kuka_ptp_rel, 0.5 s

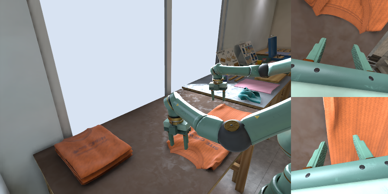R joints 60 40 -56 79 109 -124 -17, 507 -306 102, -14 0 -99, -99 -1 14, 60. L joints 63 42 -60 79 111 -121 -17, 507 305 104, -14 0 -99, -99 0 14, 60. Torso joints 361. Base. Camera 212 922 632, 56 -73 -39, -80 -60 -5

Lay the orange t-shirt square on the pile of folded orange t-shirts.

R: PTP_REL {A1 0.29, A2 -2.19, A3 -0.26, A4 0.27, A5 -1.07, A6 -0.64, A7 -4.37}
R: GRIP(65.6)
L: PTP_REL {A1 -0.34, A2 0.37, A3 -2.44, A4 7.40, A5 -0.35, A6 1.89, A7 13.19}
L: GRIP(67.0)
